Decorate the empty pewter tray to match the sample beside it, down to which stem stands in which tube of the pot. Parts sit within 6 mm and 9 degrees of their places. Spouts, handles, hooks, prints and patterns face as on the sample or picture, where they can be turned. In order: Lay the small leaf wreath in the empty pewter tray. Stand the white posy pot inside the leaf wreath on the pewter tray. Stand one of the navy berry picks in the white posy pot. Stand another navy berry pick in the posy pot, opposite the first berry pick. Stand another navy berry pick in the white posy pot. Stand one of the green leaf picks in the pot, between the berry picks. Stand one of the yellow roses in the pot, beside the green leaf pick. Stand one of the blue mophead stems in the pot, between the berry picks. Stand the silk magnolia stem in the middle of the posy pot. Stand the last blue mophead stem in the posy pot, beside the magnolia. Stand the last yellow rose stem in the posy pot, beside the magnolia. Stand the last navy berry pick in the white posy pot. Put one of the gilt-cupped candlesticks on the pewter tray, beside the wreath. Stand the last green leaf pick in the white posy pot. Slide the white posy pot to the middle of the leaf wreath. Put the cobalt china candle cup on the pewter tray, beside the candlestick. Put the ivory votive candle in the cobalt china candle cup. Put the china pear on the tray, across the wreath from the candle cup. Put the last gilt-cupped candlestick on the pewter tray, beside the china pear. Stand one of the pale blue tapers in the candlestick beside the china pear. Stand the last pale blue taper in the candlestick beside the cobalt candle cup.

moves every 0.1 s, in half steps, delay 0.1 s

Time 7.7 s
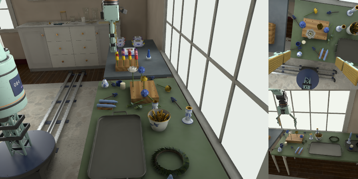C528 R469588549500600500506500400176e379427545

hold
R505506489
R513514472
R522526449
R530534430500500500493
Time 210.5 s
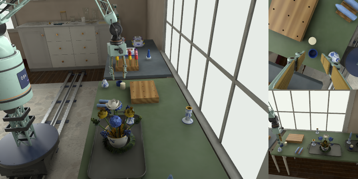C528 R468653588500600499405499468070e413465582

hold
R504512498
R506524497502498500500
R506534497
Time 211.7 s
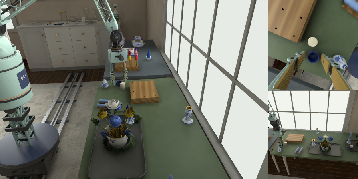C528 R469664588500600501405500467070e419474581

hold
R500500500500500500469
hold
hold
hold
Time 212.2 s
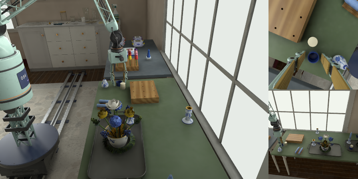C528 R469665588500600501405500467059e419474581

hold
hold
hold
hold
R500486500500500500504
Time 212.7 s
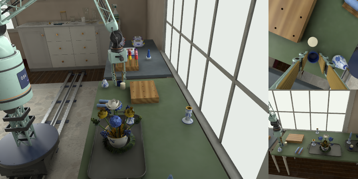C528 R469665588500600501405500467045e419474581

R500470498
R499450494
R498440484
R496432466
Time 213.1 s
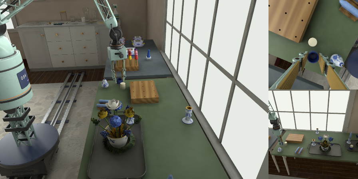C528 R469656586500600500405501467045e414467580

R494436446
R493450420
R491464402
R489478388500496500500
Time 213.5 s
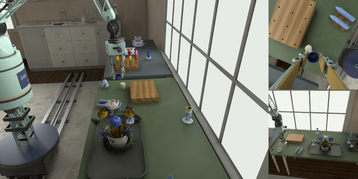C528 R468645571500600501406501467045e409458569

R491488386498494500500
R491494384496492500500
R491498382496490502500
R493504382496488500500
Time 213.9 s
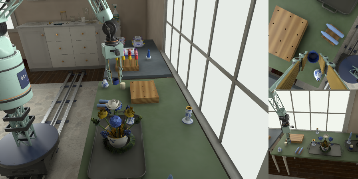C528 R466643544500600502408501461045e407456552

R495510384498490500500
R495514386496490500500
R495516384496490500500
R495518386496490500500
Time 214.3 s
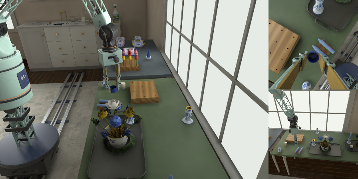C528 R465645523499600502411500455045e407459535

R497520384496490500500
R497522386498490500500
R495520386498490498500
R493522386496492498500
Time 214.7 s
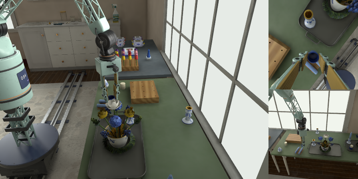C528 R464650496499600502415500447045e406465519

R496522390
R497522400
R496524414
R497526438
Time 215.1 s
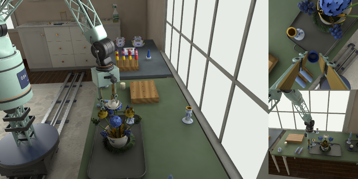C528 R463654477499600502415500447045e405472505

R498528462
R500522482
R502512496
hold
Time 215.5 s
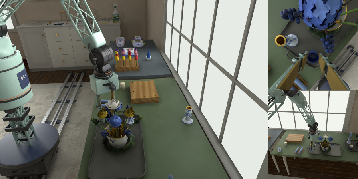C528 R462659472499600500415500447045e405475501

R500500502
hold
hold
R504510500502500500500
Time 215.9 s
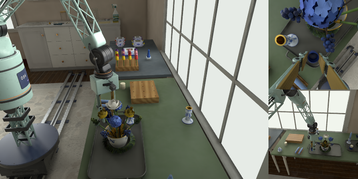C528 R462659472499600500415499447045e405475501

R506518497
R504524498
R500518500
R500510500
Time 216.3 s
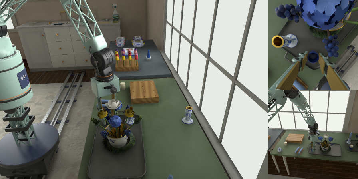C528 R463663472499600501415500447045e407479500

R500506500500500498517
hold
hold
hold
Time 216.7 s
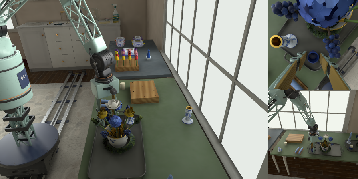C528 R463664472500600501415501447063e407479500

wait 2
R500490500
R500476500
R500458500
R500450502
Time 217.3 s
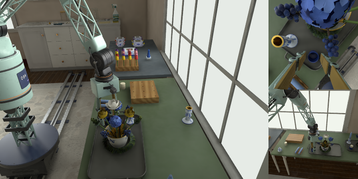C528 R463660472500600501415501447063e405476501

R501450508
R504454518500498502500
R507460542500496502500
R509466563500494502500
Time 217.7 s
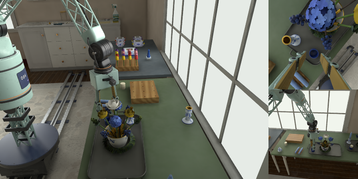C528 R464650475500600501416500446063e403468505

R510472587500490502500
R513480601500484502500
R517484611500480500500
R515488613502480500496
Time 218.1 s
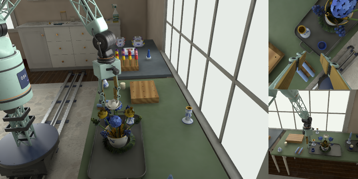C528 R466645493500600500421500439063e404462520

R513490611502480502500
R513492611502480502500
R515494611502480500500
R515498611502480500500
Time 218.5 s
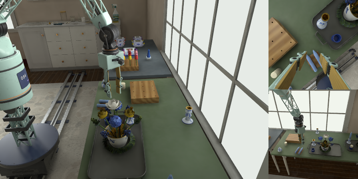C528 R469643517500600499431499428059e407459535

R513500611502480500500
R513502613502480500500
R515502613504482500500
R515502613504482500500
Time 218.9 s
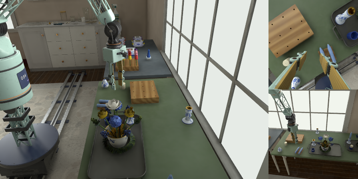C528 R472643540500600498442499418059e409459551

R514502609502482500500
R514502607502482500500
R515506595504486500500
R511510579504492500500
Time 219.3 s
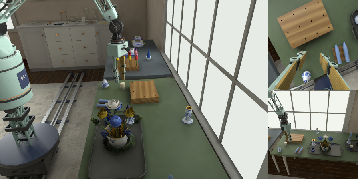C528 R475643563500600498453499412059e411460566

R507518558504496500500
R504520538
R504516516
R502510504502500500500
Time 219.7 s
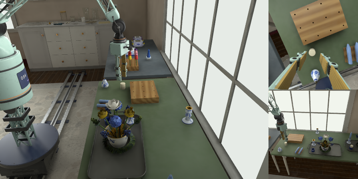C528 R476647574500600499456499410059e412463572

hold
hold
hold
R502512500
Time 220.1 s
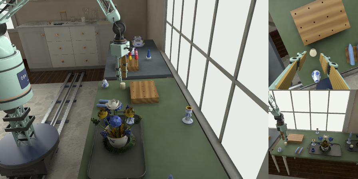C528 R476647574500600500456500410059e413463572

R504524498502500500500
R504532498
R502532498
R500530500
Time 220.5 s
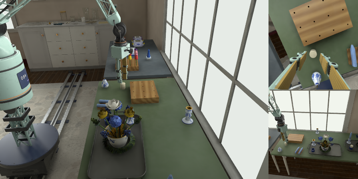C528 R477652574500600500456500410059e416468571

R500528500
R500520500
R500516500
R500512500
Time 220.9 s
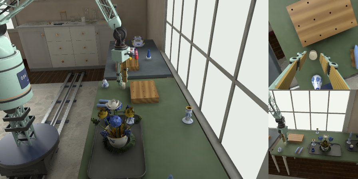C528 R477658574500600500456500410059e418471571

R500508500
R500504500
R500502500500500500469
hold
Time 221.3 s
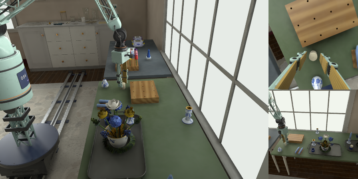C528 R477659574500600500456500410059e419472571

hold
hold
hold
hold
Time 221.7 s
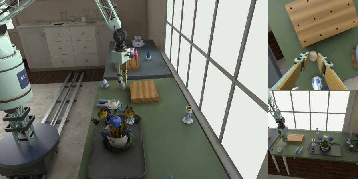C528 R477659574500600501456500410035e419472571

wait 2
R500488500500500500504
R500476498
R496466486
R495466472
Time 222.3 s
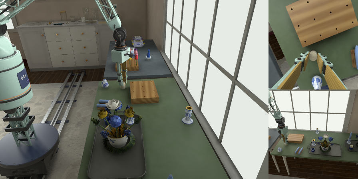C528 R477656574500600500456501410034e417469570

R492466449
R490468429
R488474411500502500500
R487476399
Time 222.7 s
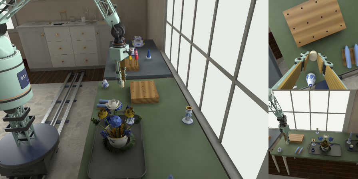C528 R475649562500600501456501410034e413463561

R484482393
R484484391
R486488391
R485492389
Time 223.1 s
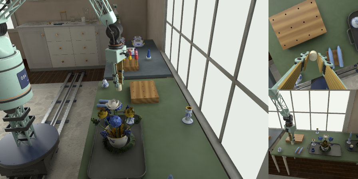C528 R472645540501600502455502411034e409460545

R484494391496502502500
R484494391
R484494391
R484496391
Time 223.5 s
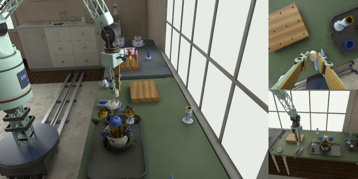C528 R469644517500600501454501411034e406460530

R486496391498502500500
R486498391
R486498393
R486498397
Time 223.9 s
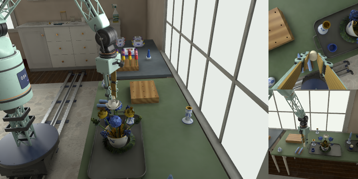C528 R465643494499600502454501411034e402462515

R486502409
R487508423
R494516444
R496520466
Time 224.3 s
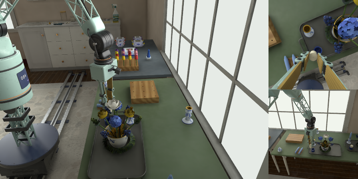C528 R463644475500600502454501411034e400465504

R498516484
R500508496
hold
hold
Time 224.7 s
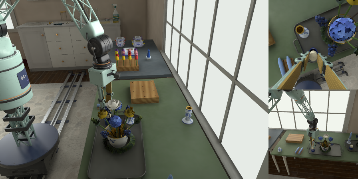C528 R462647472500600501454500411034e401467503

R500500500
hold
hold
R504502498
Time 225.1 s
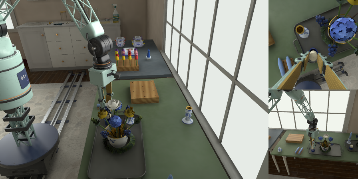C528 R462647472500600500454500411034e401467503

R506506497
R504510498
R502512500
R500512500500500498500
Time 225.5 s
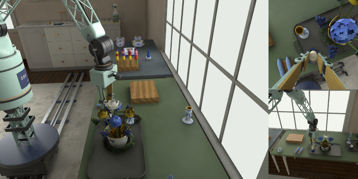C528 R463649472499600501454500411034e402469503

R500510500
R500510500
R500510500
R500512500
